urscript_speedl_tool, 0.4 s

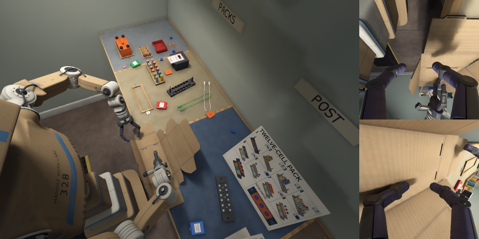R -93 986 320, -17 73 66, -33 -68 66, 36, tips 0 -25 145, 0 27 147. L -250 982 443, 29 78 -55, 88 0 47, 46, tips 0 32 146, 0 -31 147. Base. Camera 1869, 3 86 50, 100 -3 0

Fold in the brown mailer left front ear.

speedl(in_tool([0.000, 0.000, 0.000, 0.00, 0.00, 0.00]), a=5) # right
rq_move(148) # right
set_thumb([0.000, 0.000, 0.000]) # right
set_index([0.000, 0.000, 0.000]) # right
speedl(in_tool([-0.049, 0.053, 0.053, 0.00, 0.00, 0.00]), a=5) # left
rq_move(162) # left
set_thumb([0.000, 0.000, 0.000]) # left
set_index([0.000, 0.000, 0.000]) # left
set_base([0.000, 0.000, 0.000])
